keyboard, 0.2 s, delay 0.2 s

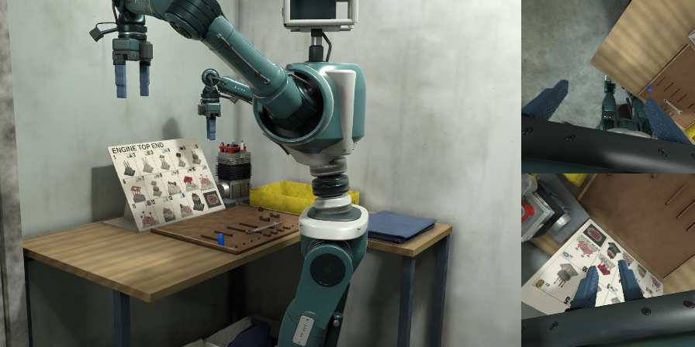R -174 224 1981, 1 100 0, 31 0 -95, 30. L -300 47 1326, 0 100 0, 23 0 97, 110. Base. Camera 1330, 0 18 98, 100 -2 0

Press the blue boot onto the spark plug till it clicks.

R> a11 f12 s51 q9
